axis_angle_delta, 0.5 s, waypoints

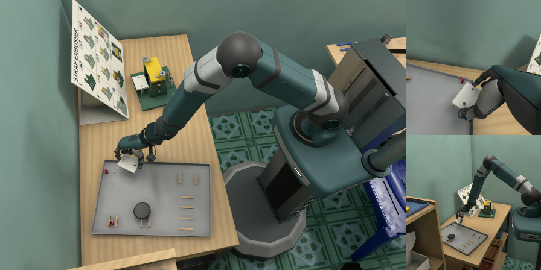R 614 -179 84, 20 22 -95, 74 -67 0, 43, tips 15 7 124, 15 85 126, 6 45 64. Base. Camera 614 303 1083, -25 -43 -87, -93 37 8

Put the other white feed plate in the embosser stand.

position: -10.7 -6.9 2.2; rotation: 0.03 0.00 -1.00 11.8; gripper: 2.8; thumb: -0.1 0.7 0.0; index: 0.0 -0.7 0.0; middle: 0.0 -0.1 0.0
base: 0.0 0.0 0.0
